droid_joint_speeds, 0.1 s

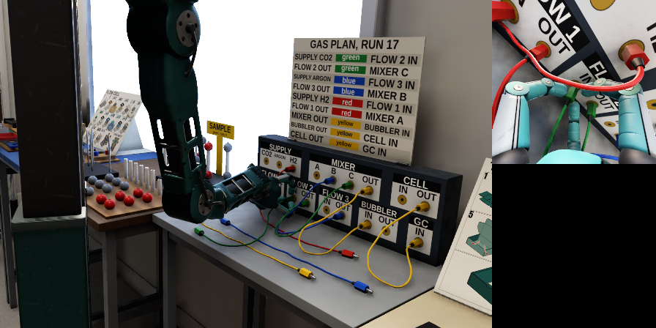R joints -40 6 87 38 -41 43, 504 360 47, 86 38 -33, 48 -81 34, 26, tips 0 -21 137, 18 10 136, -19 11 136. Torso joints 725. Base. Camera -50 -882 456, 31 93 -22, 95 -31 3

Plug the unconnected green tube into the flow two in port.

[-0.17, -0.07, -0.30, -0.06, 0.75, -0.54, 0.84, 0.000, 0.000, 0.000, 0.000, 0.000, 0.000, 0.015, -0.010, 0.000, 0.000, 0.000, 0.000, 0.00]
